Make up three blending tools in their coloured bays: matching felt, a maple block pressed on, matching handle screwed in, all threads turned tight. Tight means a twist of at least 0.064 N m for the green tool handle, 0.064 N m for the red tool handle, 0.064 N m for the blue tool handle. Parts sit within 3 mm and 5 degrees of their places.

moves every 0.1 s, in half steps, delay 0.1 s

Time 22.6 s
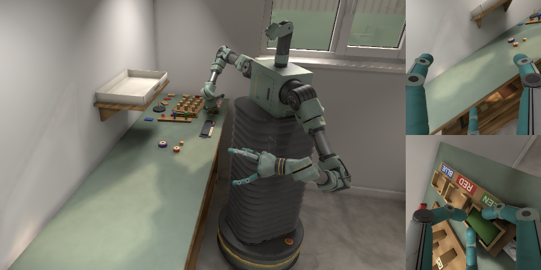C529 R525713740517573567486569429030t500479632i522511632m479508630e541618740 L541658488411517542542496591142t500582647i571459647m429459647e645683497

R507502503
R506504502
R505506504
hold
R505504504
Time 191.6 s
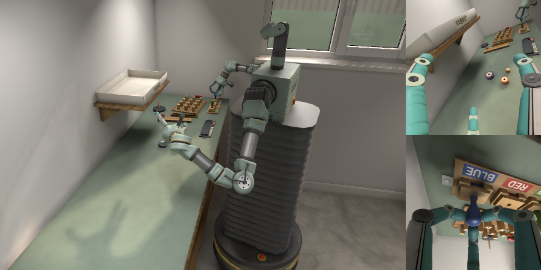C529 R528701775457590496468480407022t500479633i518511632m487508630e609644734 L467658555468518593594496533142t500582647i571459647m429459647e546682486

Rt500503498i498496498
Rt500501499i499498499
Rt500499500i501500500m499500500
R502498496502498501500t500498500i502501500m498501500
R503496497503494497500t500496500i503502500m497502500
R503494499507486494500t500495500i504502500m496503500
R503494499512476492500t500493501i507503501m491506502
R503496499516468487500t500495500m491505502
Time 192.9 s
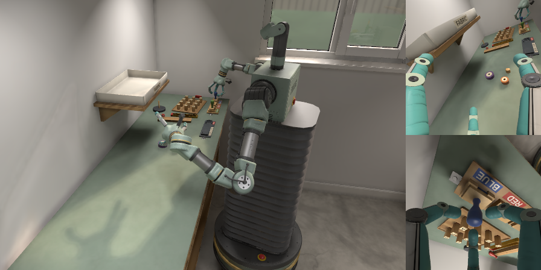C529 R529701775470595497497496400044t500469632i526515632m475515632e602643734 L467658555468518593594496533142t500582647i571459647m429459647e546682486

R503496497511460483500
R504496500511460483500
R503498497511460483500
R503496499509460482500
R503496497507460483500
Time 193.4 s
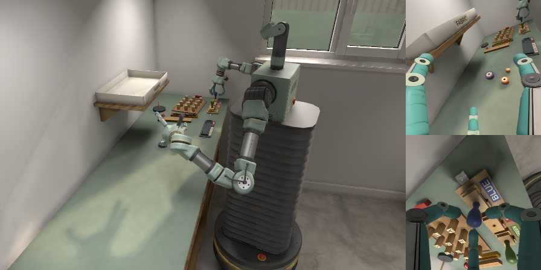C529 R530701775484599498529503404045t500469633i526515632m474515633e596642733 L467658555468518593594496533142t500582647i571459647m429459647e546682486

R504496500507460483500
R505498498505460483500
R503498499503466486500
R503496499502474490500
R503496499502486494500
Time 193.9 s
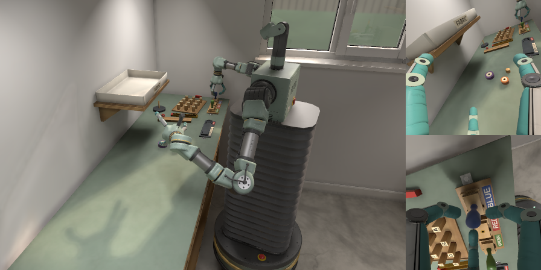C529 R531701775498600500557501418045t500469633i526515632m474515633e588641732 L467658555468518593594496533142t500582647i571459647m429459647e546682486

hold
R503498497
hold
R503498499500500500500
hold
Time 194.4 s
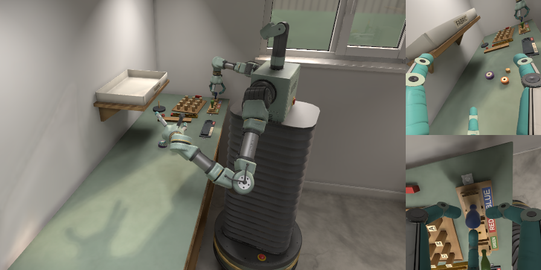C529 R531701775500600500562500422045t500469633i526515632m474515633e587641731 L467658555468518593594496533142t500582647i571459647m429459647e546682486

hold
Rt500502500i497498500m503498500
Rt500510500i490494500m510494500
Ri490494500m510494500
Rt500512500i490494500m510494500
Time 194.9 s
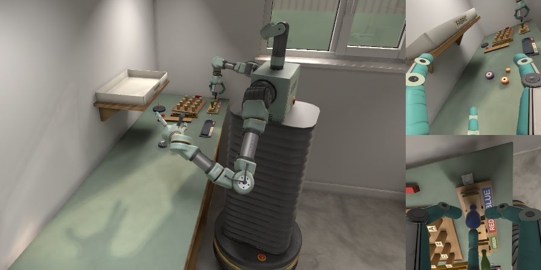C529 R531701775500600500562500422038t500473633i523514633m477513633e586641731 L467658555468518593594496533142t500582647i571459647m429459647e546682486

Rt500509500i496497500m505497500
Rt500504500m502499500
Rt500497498i497498497m503498497
Rt500499497i493496495m506496495
Rt500502496i491495494m508495494
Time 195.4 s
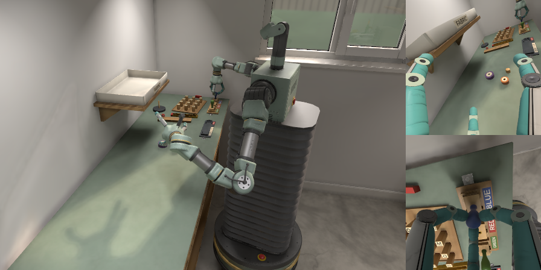C529 R531701775500600500562500422021t500481633i516509633m484509633e586641731 L467658555468518593594496533142t500582647i571459647m429459647e546682486

Ri493497496
R503496499500502500500m507497496
R501496498500522500500
R501498498500546500500
R502498496500580500500
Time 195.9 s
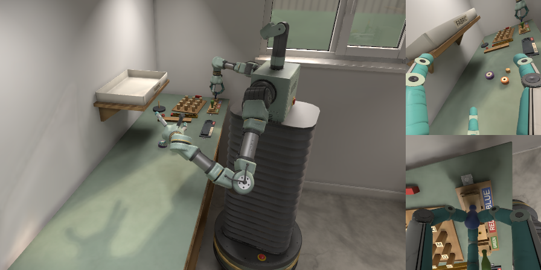C529 R531701775500600500559500420020t500480631i515508632m485508632e586641731 L467658555468518593594496533142t500582647i571459647m429459647e546682486

R503500497498604499500
R503500499498620499500
R503500499498624499500
R503500499500626500500e497492501
R503500499500626500500
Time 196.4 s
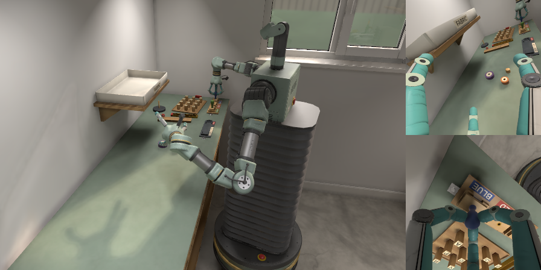C529 R531702775501600500485500401019t500480631i515508632m485508632e586640731 L467658555468518593594496533142t500582647i571459647m429459647e546682486

R503500499500626500500
R503500499497626501500
R504500500497626501500
R504500500497626501500
R505500498498626499500
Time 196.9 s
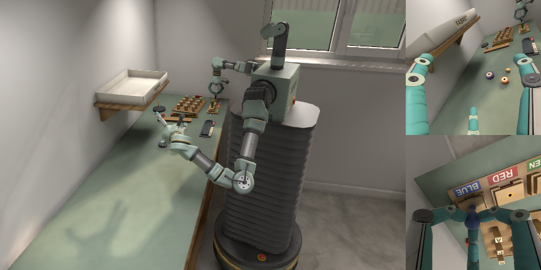C529 R531702775500600500409500458019t500480631i515508631m485508631e586639732 L467658555468518593594496533142t500582647i571459647m429459647e546682486

R503500497498626499500
R503500497498626499500e495490502
R503500497498626499500
R503498497498626499500t500503499i494496496
R503500497498626499500m506496496
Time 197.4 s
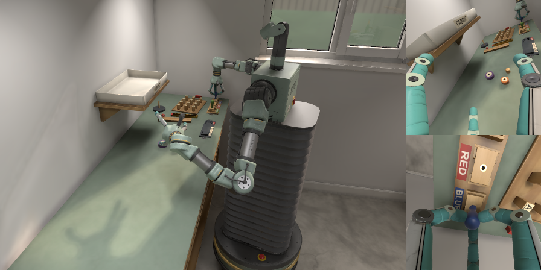C529 R531702775500600500415500553020t500480631i515508631m485508631e587637733 L467658555468518593594496533142t500582647i571459647m429459647e546682486

R502500496498626499500
R501500498500626500500m506496497
R501500498500626500500
R502500496499626502500
R502498496497626501500
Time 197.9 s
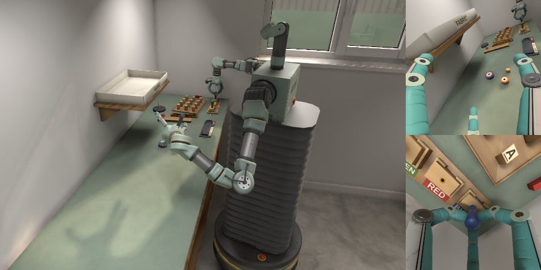C529 R531702775500600500499500600019t500480631i515508631m485508631e587636733 L467658555468518593594496533142t500582647i571459647m429459647e546682486

R502498496497626501500
R501498498498626499500
R501498498500620500500t500502499i495497497m505497497e496488500
R501498498500586500500t500501500i498499499m502499499
R501498498499540502500t500499500i501500500m499500500
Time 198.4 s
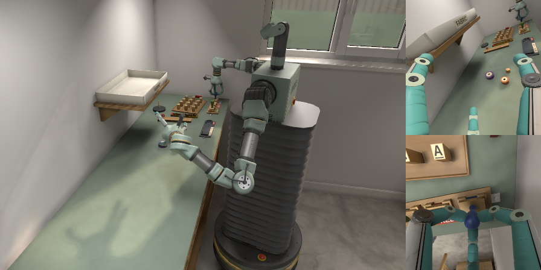C529 R531702775500600500583500556020t500480631i515508631m485508631e587634733 L467658555468518593594496533142t500582647i571459647m429459647e546682486

R501498498500474500500t500498500i502501500m498501500
R501498498502420501500t500497500i502502500m497501500
R503498497502386501500t500496500i503502500m496502500
R503496497502376501500i505504500m495504500
R503496499502376501500t500498501i504503501m496503501
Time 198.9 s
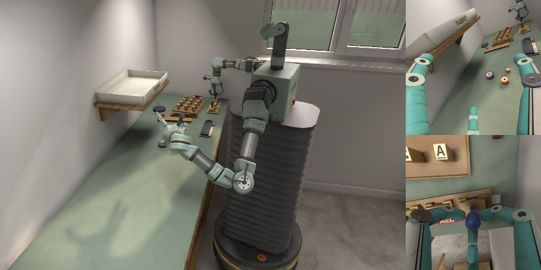C529 R531702775500600500569500573026t500476631i518509632m482509632e587634733 L467658555468518593594496533142t500582647i571459647m429459647e546682486

R501496498502376501500
R503496499502376501500i502501501m498501501
R503496499503376499500
R503498499503376499500
R501496498500376500500
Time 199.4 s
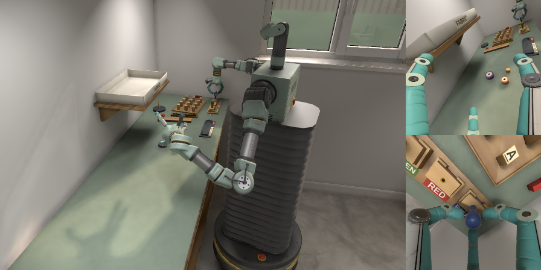C529 R531702775499600500478500598035t500474632i522512632m478512632e588636733 L467658555468518593594496533142t500582647i571459647m429459647e546682486

R503496497500374500500
R502496496502374501500e492502499
R502498496502376501500
R503496499502376501500
R503496499502376501500
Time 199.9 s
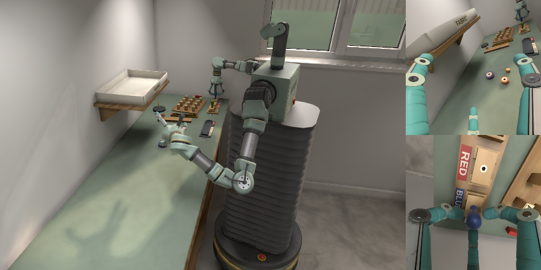C529 R531702775500600500407500535035t500474632i523513633m477512633e587637733 L467658555468518593594496533142t500582647i571459647m429459647e546682486

R503496499502376501500
R501496498502376501500
R501496498503376499500
R503498499503376499500
R502498496502376501500
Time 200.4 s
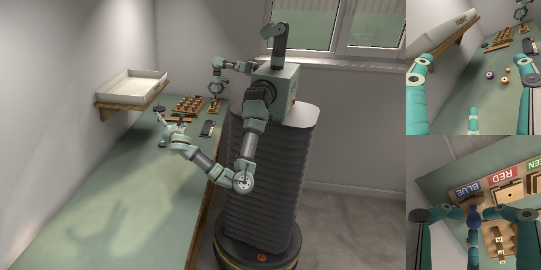C529 R531702775500600499418500442035t500474632i523513633m477512633e586639732 L467658555468518593594496533142t500582647i571459647m429459647e546682486

R503498497502376501500
R501496498502374501500
R503496499502374501500e494498500
R501496498502376501500
R503496499502376501500
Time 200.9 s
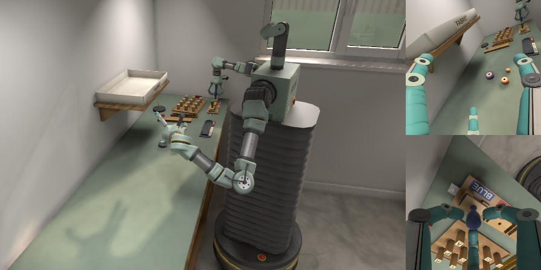C529 R531702775500600500503500400035t500474632i523513633m477513633e586640731 L467658555468518593594496533142t500582647i571459647m429459647e546682486

R502496496502376501500
R503496497502376501500
R503496499502380501500t500504500i497499500m503499500
R503496499502414501500t500512500i490495500m510495500
R501496498500456500500t500502500i497499499m503499499
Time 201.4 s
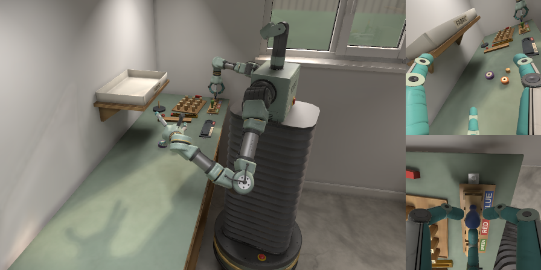C529 R531701775500600500584500446034t500475632i522512633m478512633e587641731 L467658555468518593594496533142t500582647i571459647m429459647e546682486

Rt500499500i498499500m502499500
Rt500498499i499499499m501499499
Rt500503499i495497498m505497498
Rt500506498i492495496m508495496
Rt500501501i501500501m499500501
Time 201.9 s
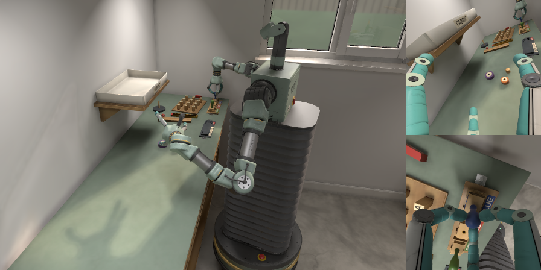C529 R531701775500600500593500464022t500480632i516509632m484509632e586641731 L467658555468518593594496533142t500582647i571459647m429459647e546682486

R503498499500502500500t500501499i499499499m501499499
R503498499500520500500t500503498i495498497m505497497
R501500498500546500500t500505497i492496495m508496495
R501500498500580500500
R501500498500606500500
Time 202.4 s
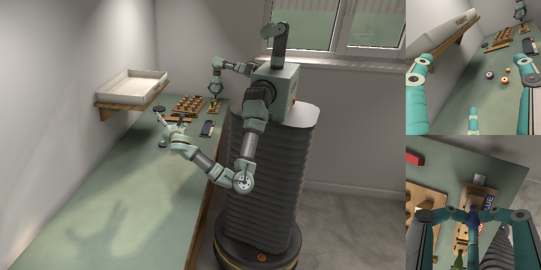C529 R531702775500600500588500453020t500481632i515509631m485509631e586641731 L467658555468518593594496533142t500582647i571459647m429459647e546682486

R503502499498622499500
R503502499498628499500
R503502499498630499500
R503502499498630499500e497492501
R503502499498630499500
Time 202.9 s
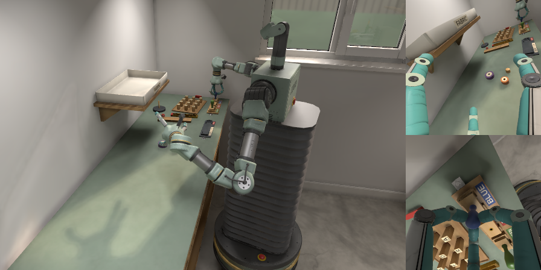C529 R531702775500600500516500401019t500481631i515509631m485509631e586641731 L467658555468517593594496533142t500582647i571459647m429459647e546682486

R503502499498628499500
R503502499498628499500
R504502500498628499500
R504502500498630499500
R504502500498630499500
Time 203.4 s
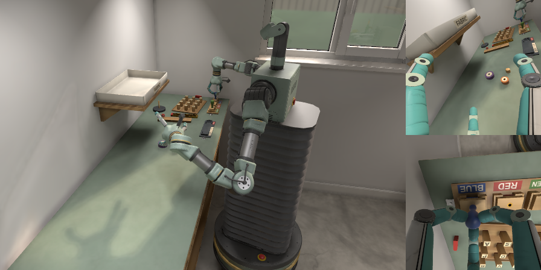C529 R531702775500600500425500434019t500481631i515509631m485509631e586639732 L467658555468517593594496533142t500582647i571459647m429459647e546683486

R504502500498630499500
R504502500498630499500
R505502498500628500500e500490504
R505502498500628500500
R503502497498628499500
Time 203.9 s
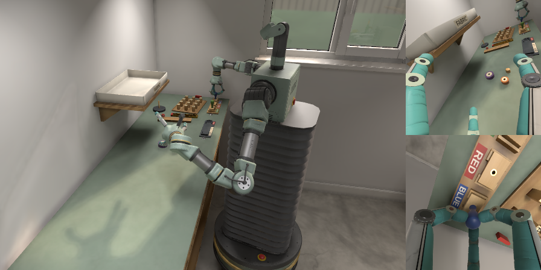C529 R531702775500600500405500530019t500482631i515509631m485509631e586638732 L467658555468518593594496533142t500582647i571459647m429459647e546682486

R503502499497630501500
R503502499497630501500
R503502497498630499500m506495497
R503502497498628499500
R503502497498628499500
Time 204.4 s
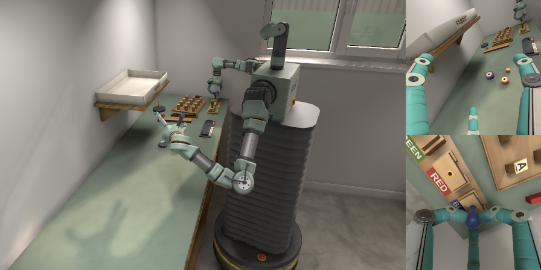C529 R531702775500600500475500597019t500482631i515509631m485509631e587636733 L467658555468518593594496533142t500582647i571459647m429459647e546682486

R503502497500628500500
R503500497500630500500
R503500497500630500500
R503502499497624501500t500503498i495497497m505496497
R503502499499588502500t500501499i498499499m502498499
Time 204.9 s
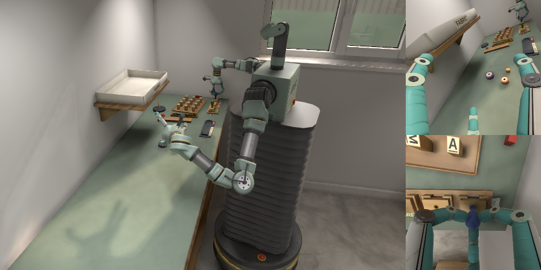C529 R531702775500600501569499572019t500482631i515509631m485509631e587635733 L467658555468518593594496533142t500582647i571459647m429459647e546682486

R501500498500540500500t500499500i501500500m500501500
R501500498500474500500t500498500i502501500m498501500e492494499
R501500498500420500500t500497500i503502500m497502500
R503500499502386501500t500496500i503502500m496502500
R503496499502376501500t500496501i505503501m495503501
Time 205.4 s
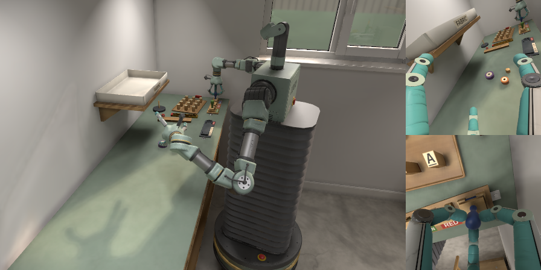C529 R531702775500600500581500559024t500479631i517510631m483510631e587634733 L467658555468518593594496533142t500582647i571459647m429459647e546682486

R505496498502376501500t500497501
R503496497502376501500t500498501m497501501
R503496497502376501500
R501496498503376499500
R501498498503376499500
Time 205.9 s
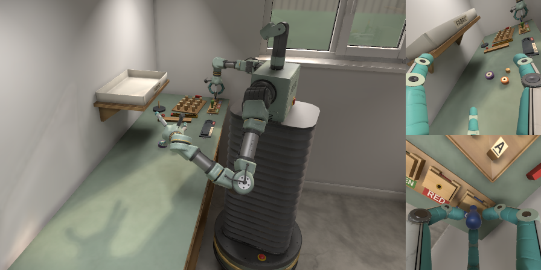C529 R531702775499600500497500600034t500475632i522512632m478513632e588636733 L467658555468518593594496533142t500582647i571459647m429459647e546682486

R501498498502376501500
R503496499500376500500
R503496499500376500500
R501496498503376499500
R502496496502374501500
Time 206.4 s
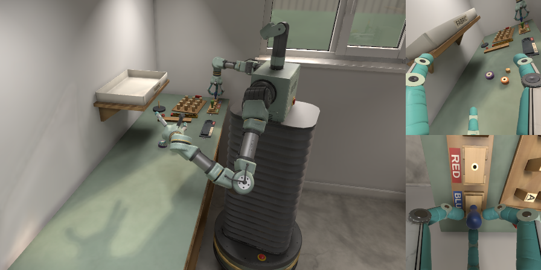C529 R531702775500600499415500553035t500475633i522513632m478513632e587638732 L467658555468518593594496533142t500582647i571459647m429459647e546682486

R502496496502374501500
R503496499502376501500
R503498499502376501500e493500497
R503496499502376501500
R503496499502376501500
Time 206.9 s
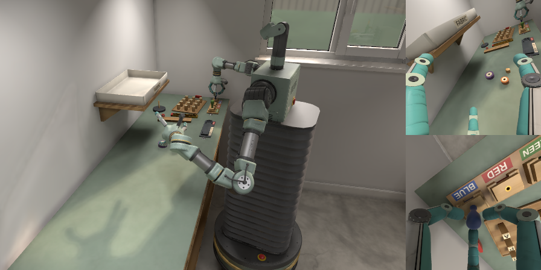C529 R531702775500600499409500459035t500475633i522513632m478513632e587639732 L467658555468518593594496533142t500582647i571459647m429459647e546682486

R503496499503376499500
R502498496502376501500
R502496496502376501500
R501496498502376501500
R503496499502376501500
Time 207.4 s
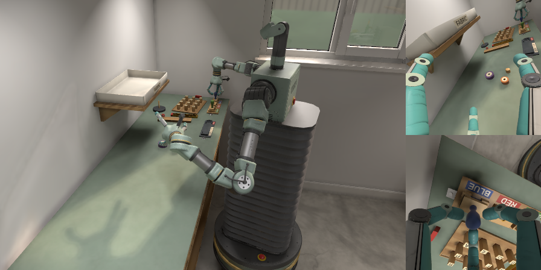C529 R531702775500600500483500401035t500475633i522513632m478513632e586640732 L467658555468518593594496533142t500582647i571459647m429459647e546682486

R503498499502374501500
R503496497502374501500
R502496496502376501500
R501496498502382501500t500505500i497499500m503499500
R501498498502416501500t500511500i490494500m510494500
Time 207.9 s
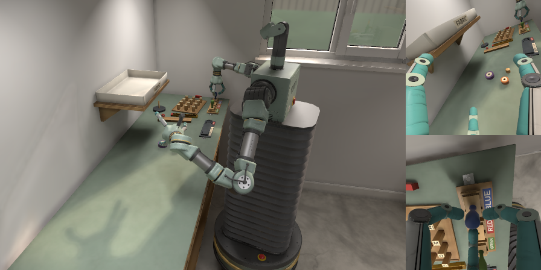C529 R531702775500600500573500432035t500475633i522513632m478513632e586641731 L467658555468518593594496533142t500582647i571459647m429459647e546682486

Rt500503499i498499499m502499499
R503496499500488500500t500501500i499499500m501499500
R503496499i499499499m502499499
Rt500502499i494497498m506497498
Rt500505497i492495496m509495496
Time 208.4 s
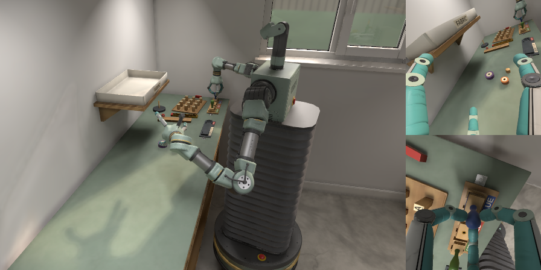C529 R531702775500600500593500463024t500480633i518510632m483510632e586642731 L467658555468518593594496533142t500582647i571459647m429459647e546682486

Rt500503498i495497497m505497497
R503498497500502500500
R503498497500522500500
R503498499500546500500i496498498e495492502
R503498499500580500500
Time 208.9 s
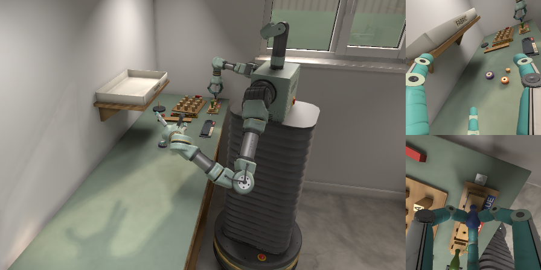C529 R531702775500600500592500460020t500481632i516508631m485508632e586642731 L467658555468518593594496533142t500582647i571459647m429459647e546682486

R503500499500606500500
R501500498498622499500
R501502498498628499500t500503498i495498497m505497497
R503502499498630499500t500504498i494498497m506497497
R503502499498630499500i493497497
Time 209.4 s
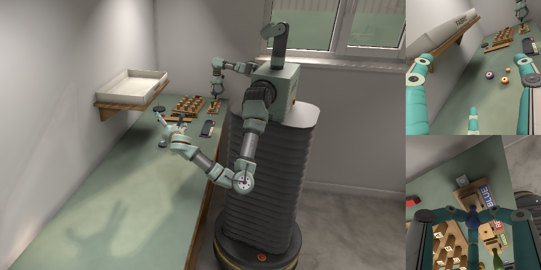C529 R531702775500600500535500406020t500481632i516508631m485508631e586641731 L467658555468517593594496533142t500582647i571459647m429459647e546682486

R503500499498628499500t500504498m507496496
R503500499498628499500
R503500499500628500500
R503500499500630500500
R503500499498630499500e498490499
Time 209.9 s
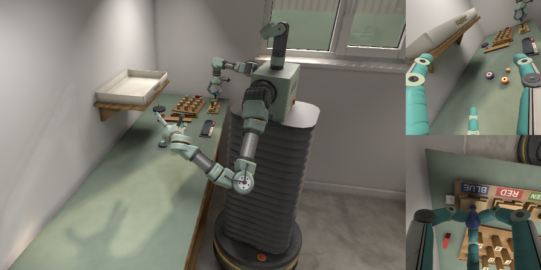C529 R531702775500600500439500421019t500481631i515508631m485508631e586640732 L467658555468518593594496533142t500582647i571459647m429459647e546682486

R504500500497630501500
R504500500497628501500
R504500500498628499500
R503500499498630499500
R503502499498630499500
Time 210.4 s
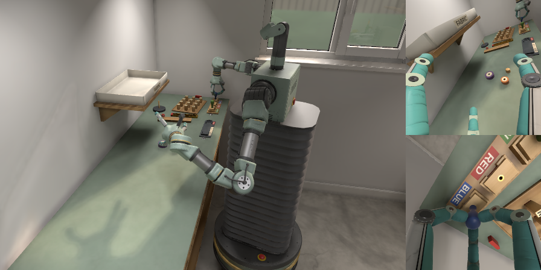C529 R531702775500600499400500510019t500481631i515508631m485509631e587638732 L467658555468518593594496533142t500582647i571459647m429459647e546682486

R503500497500630500500
R503500497500628500500
R503500497498628499500
R503500499497628501500
R503500497497630501500e495492502
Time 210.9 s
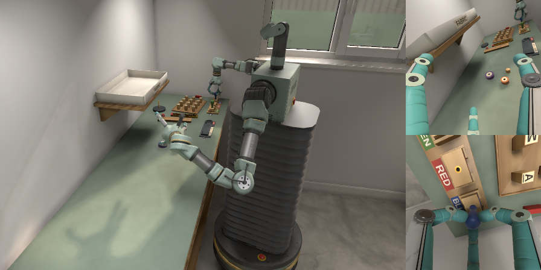C529 R531702775500600500456500590019t500481631i515508631m485509631e587637733 L467658555468518593594496533142t500582647i571459647m429459647e546682486

R503500497500630500500
R503500497498630499500
R501500498498628499500
R501500498497628501500
R501500498500624500500t500503499i494497497m505496497
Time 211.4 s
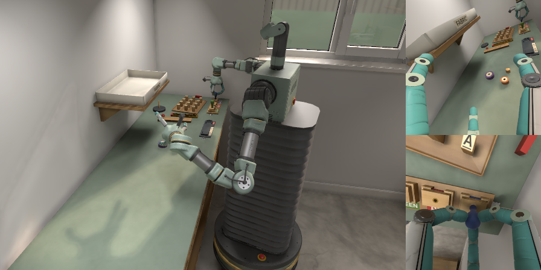C529 R531702775500600500554500584019t500481631i515508631m485508631e587635733 L467658555468518593594496533142t500582647i571459647m429459647e546682486

R503500499500588500500t500501500i498499499m502498499
R501500498500540500500t500499500i501500500m500501500
R501500498500472500500t500498500i502501500m499501500
R501500498500418500500t500497500i503502500m497502500
R503498499502382501500t500496500i503502500m496502500e498502499
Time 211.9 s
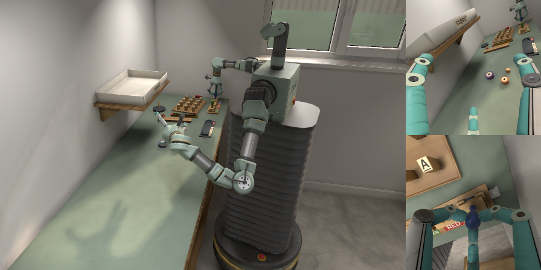C529 R531702775500600500589499546022t500480632i517509632m484509632e587635733 L467658555468518593594496533142t500582647i571459647m429459647e546682486

R503496499502372501500t500496500i505503500m495503500
R503494497502370501500i504503501m496503501
R502496496500372500500t500498501
R503496499500372500500
R503496499502372501500
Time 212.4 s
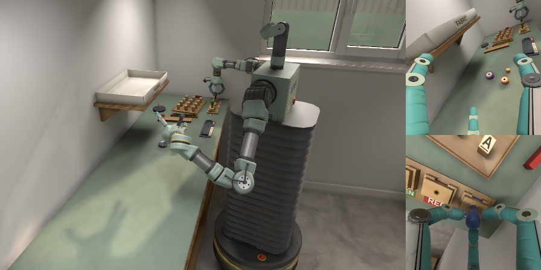C529 R531702775500600500513500599034t500475632i522512632m478513632e587636733 L467658555468518593594496533142t500582647i571459647m429459647e546682486

R501496498502370501500
R502496496502370501500
R501496498502370501500
R503496499502372501500
R503496499502370501500
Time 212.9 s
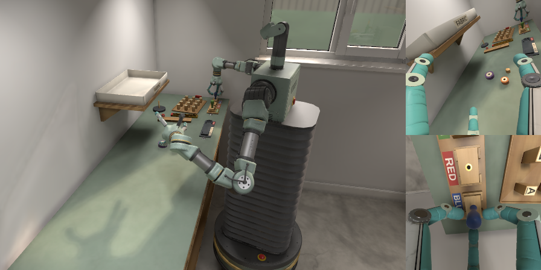C529 R531702775499600500422500563035t500474633i522512632m478513632e587638732 L467658555468518593594496533142t500582647i571459647m429459647e546682486

R503496499503370499500
R502496496503370499500e490502498
R502496496503372499500
R503496499502372501500
R503496499500376500500t500505500i497499500m502498500
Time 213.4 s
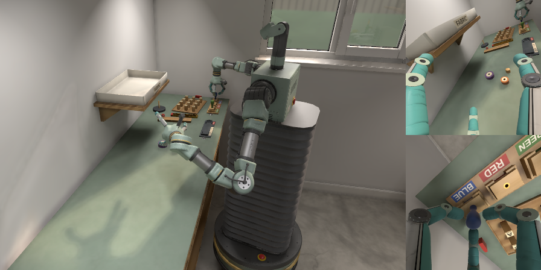C529 R531702775500600500406500467035t500474633i522512632m478513632e587639732 L467658555468518593594496533142t500582647i571459647m429459647e546682486

R503498499500412500500t500512500i490495500m510494500
R501496498500454500500t500503499i498499499m502499499
Rt500500499i499499500m501499500
Rt500499499i499499499m501499499
Rt500503499i495497498m506497498
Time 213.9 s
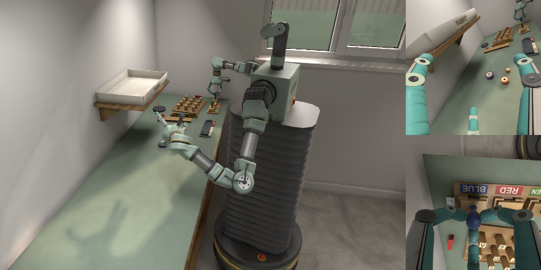C529 R531702775500600499441500419025t500480632i518510632m482510632e586640732 L467658555468518593594496533142t500582647i571459647m429459647e546682486

Rt500505498i492495496m508495496
hold
R503498497500504500500t500503499i495498498m505498498
R503498497500522500500t500503498
R503500499500546500500
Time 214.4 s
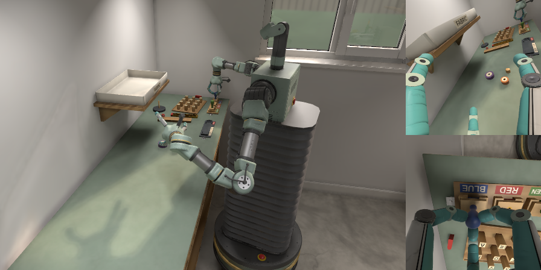C529 R531702775500600499440500420020t500481632i515508632m485508632e586640732 L467658555468518593594496533142t500582647i571459647m429459647e546682486

R503502499500576500500
R503502499500600500500
R503504499500616500500
R503504499498620499500i494497497m505496497e494492500
R503504499498622499500t500504498i493496496m506496496
